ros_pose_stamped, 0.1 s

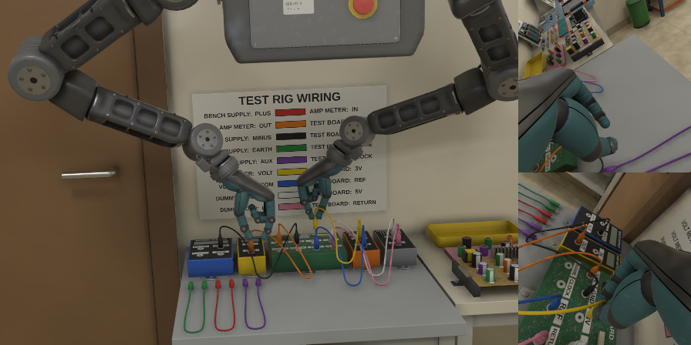R 354 -20 114, 0 0 -100, 18 98 0, 0, tips 15 36 124, 17 53 126, 6 44 64, -10 42 57. L 149 122 138, -10 1 -99, -1 100 1, 6, tips 15 -32 124, 15 -62 125, 6 -44 74, -10 -40 66. Base. Camera -1296 153 610, 97 -3 -23, -4 -100 -4
right_pose: {position: {x: 0.3539, y: -0.0203, z: 0.1141}, orientation: {x: 0.088, y: 0.996, z: 0.001, w: 0.000}}
right_gripper: {position: 0.0000}
right_thumb: {thumb_x: 0.0153, thumb_y: 0.0364, thumb_z: 0.1244}
right_index: {index_x: 0.0166, index_y: 0.0526, index_z: 0.1256}
right_middle: {middle_x: 0.0065, middle_y: 0.0443, middle_z: 0.0643}
right_ring: {ring_x: -0.0098, ring_y: 0.0421, ring_z: 0.0572}
left_pose: {position: {x: 0.1488, y: 0.1222, z: 0.1377}, orientation: {x: 0.003, y: -0.999, z: -0.003, w: 0.052}}
left_gripper: {position: 0.0062}
left_thumb: {thumb_x: 0.0147, thumb_y: -0.0316, thumb_z: 0.1241}
left_index: {index_x: 0.0153, index_y: -0.0619, index_z: 0.1253}
left_middle: {middle_x: 0.0064, middle_y: -0.0437, middle_z: 0.0742}
left_ring: {ring_x: -0.0098, ring_y: -0.0402, ring_z: 0.0657}
base: {forward: 0.0000, left: 0.0000, turn_left: 0.000}

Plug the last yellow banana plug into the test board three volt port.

right_pose: {position: {x: 0.3530, y: -0.0201, z: 0.1124}, orientation: {x: 0.088, y: 0.996, z: 0.000, w: 0.001}}
right_thumb: {thumb_x: 0.0160, thumb_y: 0.0442, thumb_z: 0.1223}
right_index: {index_x: 0.0182, index_y: 0.0437, index_z: 0.1226}
right_middle: {middle_x: 0.0065, middle_y: 0.0443, middle_z: 0.0641}
right_ring: {ring_x: -0.0097, ring_y: 0.0413, ring_z: 0.0577}
left_pose: {position: {x: 0.1489, y: 0.1220, z: 0.1380}, orientation: {x: 0.003, y: -0.999, z: -0.003, w: 0.052}}
left_gripper: {position: 0.0063}
left_thumb: {thumb_x: 0.0148, thumb_y: -0.0316, thumb_z: 0.1241}
left_index: {index_x: 0.0158, index_y: -0.0613, index_z: 0.1250}
